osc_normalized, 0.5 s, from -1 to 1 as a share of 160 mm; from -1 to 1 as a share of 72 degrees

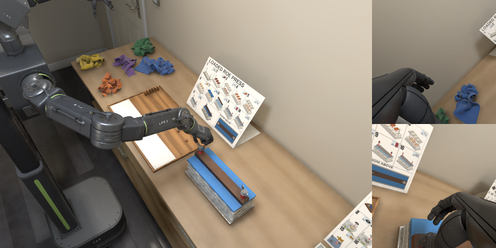R 564 -492 187, 4 7 -100, 86 -51 0, 28, tips 15 17 105, 20 58 106, 5 58 105, -8 33 55, -18 33 50. L 512 347 452, 20 -2 -98, -98 9 -20, 81, tips 13 10 103, 18 -89 104, 3 -90 105, -11 -90 102, -24 -88 86. Base. Camera 75 -1103 1082, 39 58 -71, 83 -55 0

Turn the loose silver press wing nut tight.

[0.014, -0.040, 0.005, 0.077, -0.066, -0.245, 0.52, -0.011, 0.027, -0.003, 0.000, 0.000, 0.000, 0.000, 0.000, 0.000, 0.000, 0.000, 0.000, 0.000, 0.000, 0.000, -0.002, 0.002, 0.000, 0.000, 0.000, 0.000, -1.00, 0.000, 0.000, 0.000, 0.000, 0.000, 0.000, 0.000, 0.000, 0.000, 0.000, 0.000, 0.000, 0.000, 0.000, 0.000, 0.000, 0.000, 0.000]
